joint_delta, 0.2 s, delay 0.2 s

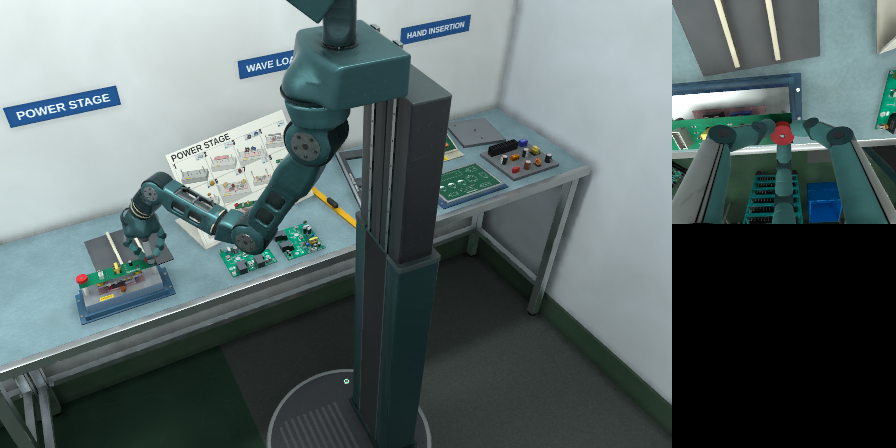R joints 45 24 88 9 -72 166, 438 -340 108, 0 0 -100, -85 52 0, 21, tips 0 -20 152, 15 9 151, -16 9 152. Torso joints 741. Base. Camera 445 930 1145, -31 -72 -62, -91 41 -1

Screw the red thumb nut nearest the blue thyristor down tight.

R497503497491502512506t500496500i503502500m497501500 B500500500
